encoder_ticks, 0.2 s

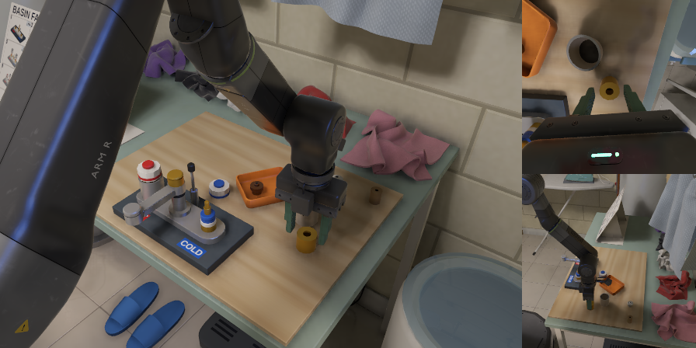R joints -9 55 82 0 43 -4, 597 23 52, 0 0 -100, 22 -97 0, 53. Torso joints 484. Base. Camera 119 -284 619, 59 52 -61, 66 -75 1
1942,2673,2979,2048,2541,2007,53,484,0,0,2048

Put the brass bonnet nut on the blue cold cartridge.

1942,2692,2979,2048,2521,2007,53,484,0,0,2048
